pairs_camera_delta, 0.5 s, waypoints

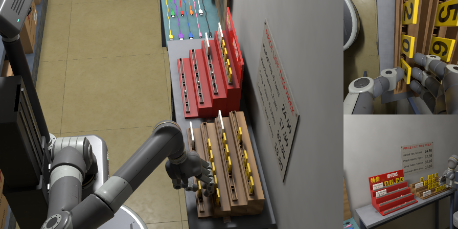R 79 237 1676, 33 62 71, 94 -28 -19, 12, tips 0 -5 172, 30 31 178, 0 30 179, -30 31 178. Camera 1448, -2 -68 -73

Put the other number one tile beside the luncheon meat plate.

position x=+0 y=+0 z=+0 grip=-12 thumb thumb_x=+0 thumb_y=+6 thumb_z=-3 index index_x=+0 index_y=+0 index_z=+0 middle middle_x=+0 middle_y=-8 middle_z=+1 ring ring_x=+0 ring_y=+0 ring_z=+0
